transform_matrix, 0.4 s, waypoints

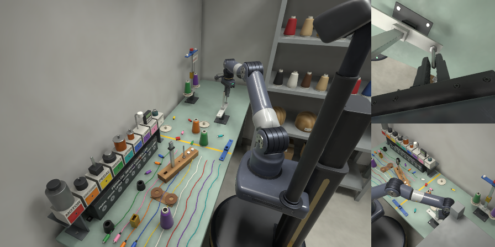R 388 -541 165, -1 0 -100, 71 -71 0, 14. Base. Camera 125 785 830, 34 -75 -57, -92 -40 -2
matrix: 0.707 0.707 -0.009 0.388 0.707 -0.707 -0.004 -0.541 -0.010 -0.004 -1.000 0.165; gripper: 0.014
base: 0.000 0.000 0.000

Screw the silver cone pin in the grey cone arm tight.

matrix: -0.116 0.993 -0.009 0.387 0.993 0.116 -0.001 -0.541 0.000 -0.009 -1.000 0.165
base: 0.000 -0.001 0.000
